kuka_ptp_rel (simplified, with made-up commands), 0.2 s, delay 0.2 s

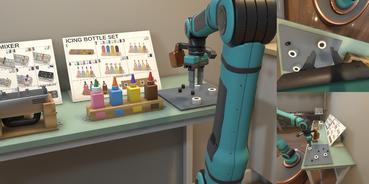R joints 40 -21 126 1 76 -46, 344 -238 94, 1 1 -100, -9 100 1, 48. Camera -494 848 506, 70 -64 -31, -68 -73 -4

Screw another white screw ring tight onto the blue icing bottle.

PTP_REL {A1 -0.02, A2 0.16, A3 0.55, A4 -0.01, A5 -0.70, A6 0.03}
